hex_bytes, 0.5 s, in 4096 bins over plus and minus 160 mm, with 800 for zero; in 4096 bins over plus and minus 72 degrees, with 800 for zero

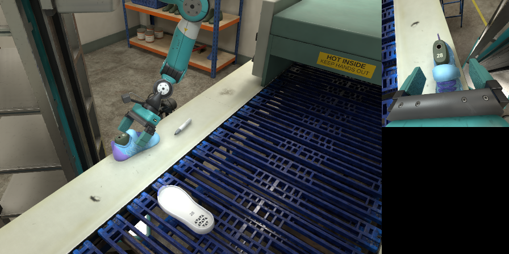R -196 626 763, -55 64 -53, -69 0 72, 94. Camera 688, 0 61 79, 100 -1 0

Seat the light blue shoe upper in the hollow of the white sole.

7CB7FF84E80F7F97FE007
